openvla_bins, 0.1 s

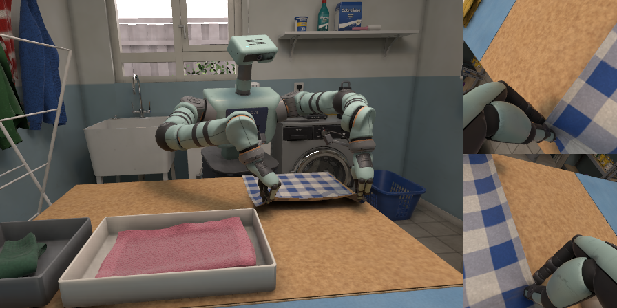R 94 123 746, 0 87 50, 62 39 -68, 0, tips 12 31 104, 15 38 104, 5 38 53. L 342 109 766, 11 85 51, 2 -51 86, 0, tips 12 -35 106, 14 -46 106, 5 -38 53. Base. Camera 1161, -2 -97 -25

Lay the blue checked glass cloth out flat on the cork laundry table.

128 129 126 130 128 127 0 128 128 128 128 128 128 128 128 128 128 129 126 129 129 124 0 128 128 128 128 128 128 128 128 128 128 128 128
